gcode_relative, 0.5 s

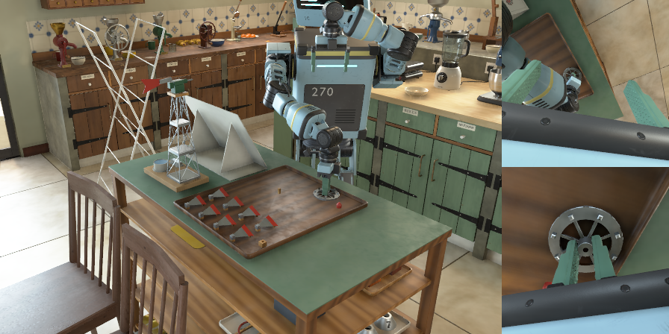R 587 -82 904, 0 0 -100, -93 36 0, 19. L 361 -65 1306, 0 0 -100, 0 100 0, 110. Base. Camera 2199 -320 1692, -92 -2 -40, -2 100 -1

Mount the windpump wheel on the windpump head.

T1 G91 G1 X4.3 Y-6.9 Z81.6 A2.1 B-3.4 C1.6 S0.0
